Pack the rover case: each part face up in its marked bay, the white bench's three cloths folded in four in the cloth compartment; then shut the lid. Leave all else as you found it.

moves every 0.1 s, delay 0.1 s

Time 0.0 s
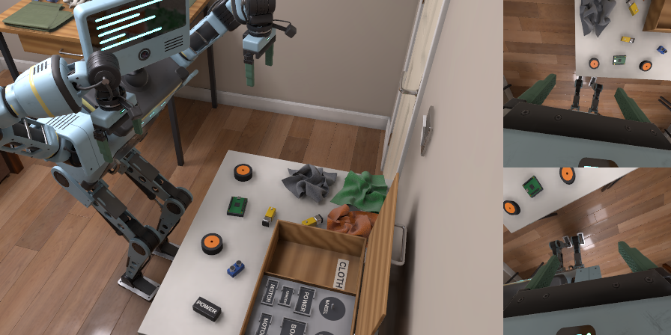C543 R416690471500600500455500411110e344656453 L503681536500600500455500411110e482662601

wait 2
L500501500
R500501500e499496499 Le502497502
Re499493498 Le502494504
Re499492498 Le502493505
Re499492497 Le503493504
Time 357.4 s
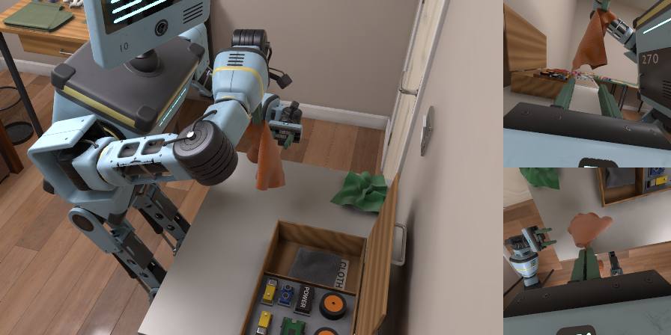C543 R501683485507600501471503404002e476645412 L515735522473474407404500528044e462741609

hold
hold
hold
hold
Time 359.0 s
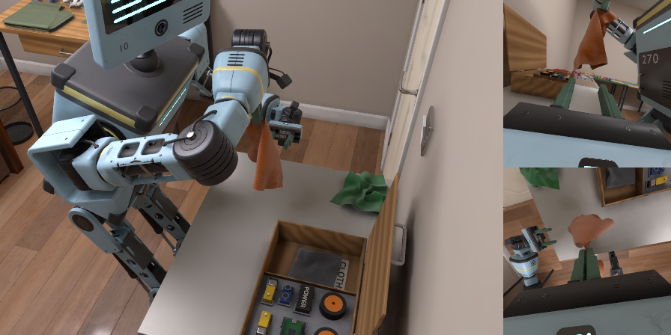C543 R501683485507600501471503404002e476645412 L515735522473474407404500528044e462741609

hold
hold
hold
hold
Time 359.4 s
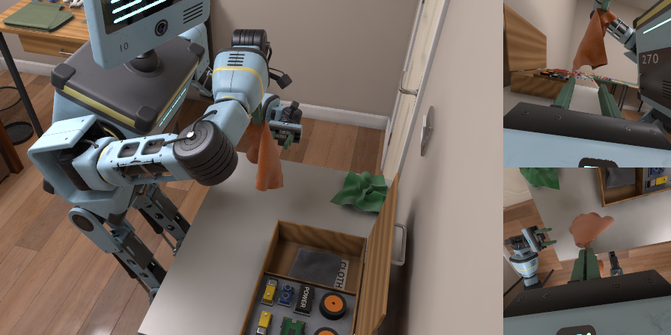C543 R501683485507600501471503404002e476645412 L515735522473474407404500528044e462741609

hold
hold
hold
hold
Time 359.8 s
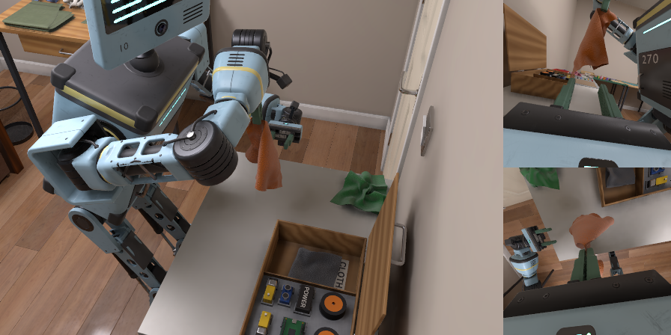C543 R501683485507600501471503404002e476645412 L515735522473474407404500528044e462741609

hold
hold
hold
hold
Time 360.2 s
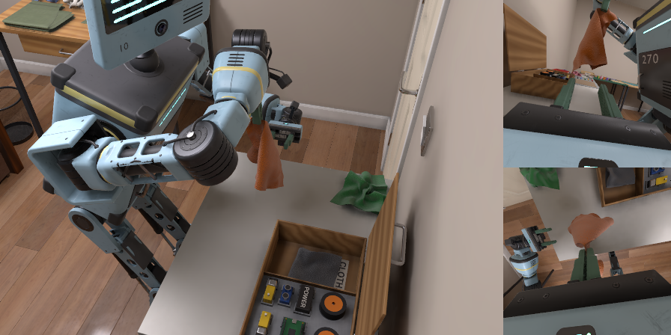C543 R501683485507600501471503404002e476645412 L515735522473474407404500528044e462741609

hold
hold
hold
hold
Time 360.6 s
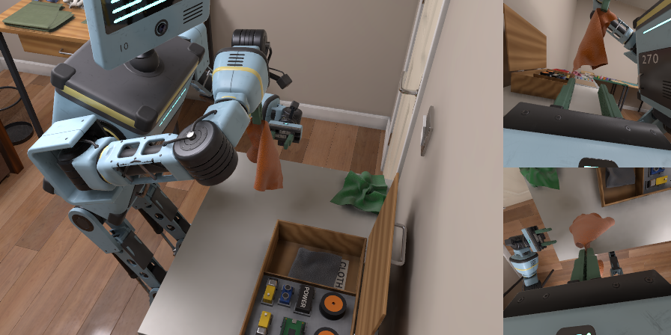C543 R501683485507600501471503404002e476645412 L515735522473474407404500528044e462741609

hold
hold
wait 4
R500498500 L500500498
R499497501 L500500495499500501500
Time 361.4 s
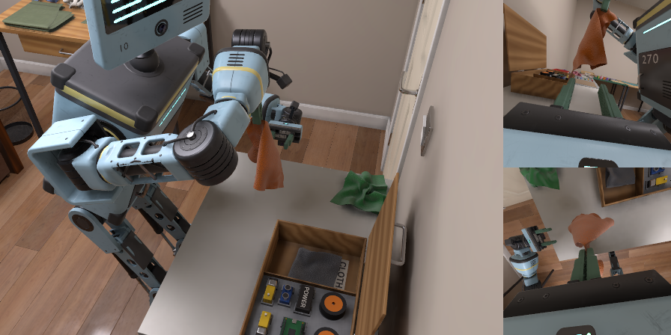C543 R501683485507600501471503404002e476644412 L515735522473474407404500528044e463741608

R498495502 L501499491497501501500
R497494502 L501499488497501501500
R497492503 L501499486496500501500
R497492503 L502500486496500501500
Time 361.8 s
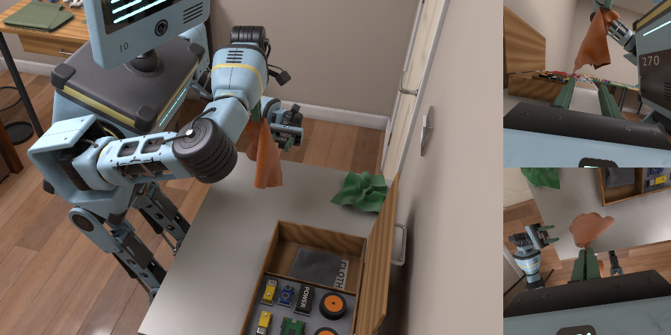C543 R500680486507600501471503404002e476643413 L515735517472470409404500529044e464744604

R496492504 L502500485496500501500
R496492504 L501499485496500501500e504505488
R497491503 L501499485496500502500
R497492503 L502499486496500502500
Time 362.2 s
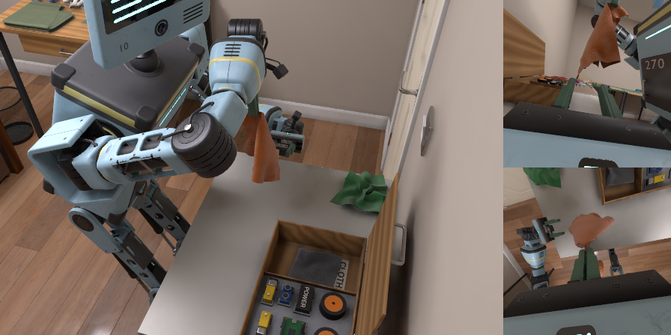C543 R498676488507600501471503404002e475641415 L516735511473464411404500529044e465747598

R497493503 L502499486497500501500
R497493502 L501499487497500501500
R498494502 L501500490497500501500
R499496502 L500500494
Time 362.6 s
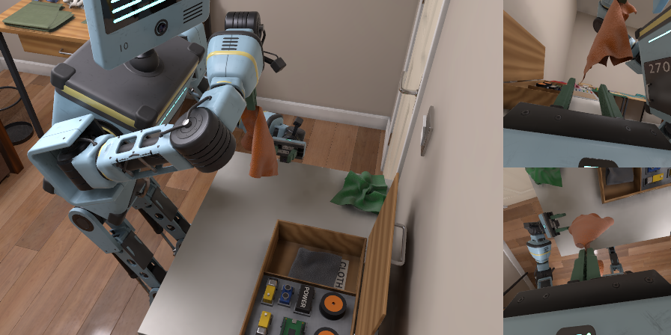C543 R497673489507600501471503404002e475639416 L516734505474459413404499529044e466750592

L500500498
L500500499
hold
hold
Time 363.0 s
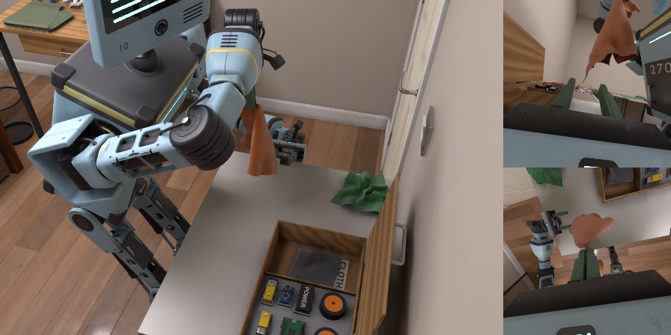C543 R497673489507600501471503404002e475639416 L516734503474458413404500529044e466750591

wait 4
L500500497499501500496
L499499493498502501500
L499499488497504501500
L498499483496506501500
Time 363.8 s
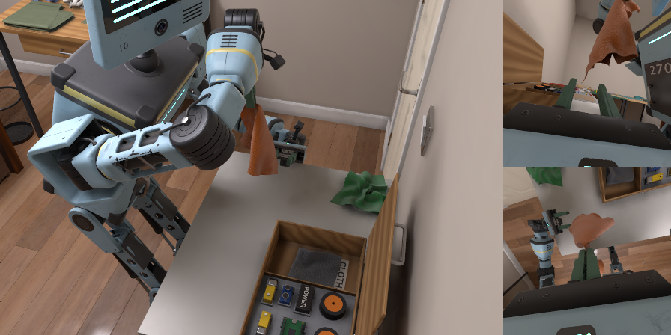C543 R497673489507600501471503404002e475639416 L516734501472456415405499532040e467751588

L498498480495506501500
L497497480496506502494e510501481
L496496483497505501500e509500485
L496495485498503501500e505501488
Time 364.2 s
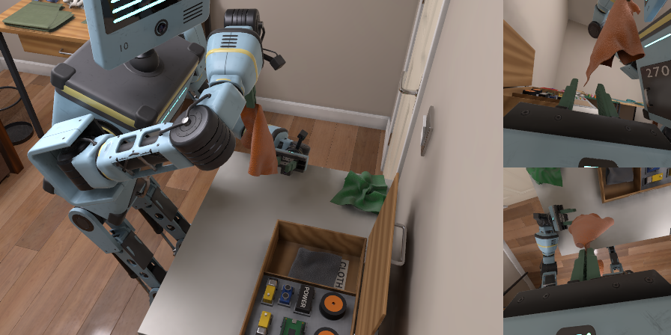C543 R497673489507600501471503404002e475639416 L515733493465450421408500540034e472751579

L496494486
L495492488
L495493490
L496494491
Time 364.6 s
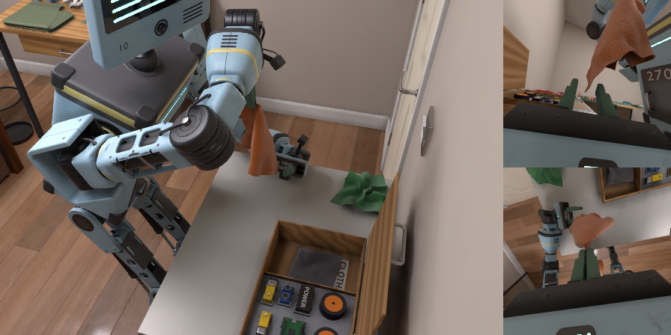C543 R497673489507600501471503404002e475639416 L513730487464449422409500542034e471752576

L497496493
L498497495
hold
hold
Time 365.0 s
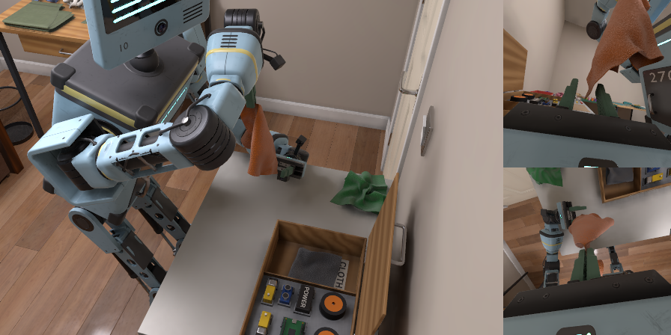C543 R497673489507600501471503404002e475639416 L512728484464449422409500542034e471752575

L500500500
hold
hold
L500500500499500500466
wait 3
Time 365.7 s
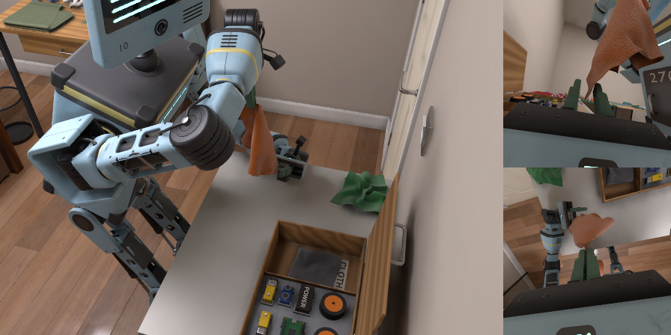C543 R497673489507600501471503404002e475639416 L512728484464448422409500542010e471752574

hold
hold
hold
hold
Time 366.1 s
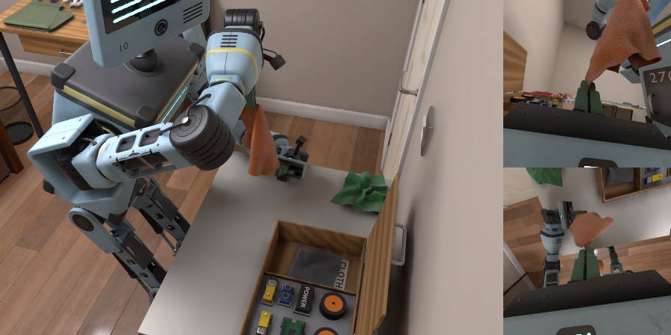C543 R497673489507600501471503404002e475639416 L512728484464448422409500542002e471752575

hold
hold
R499501499 L500498502503500499500
R499502498500498501500 L500496505506499498500
R499504496500497502500 L500494510510498496500
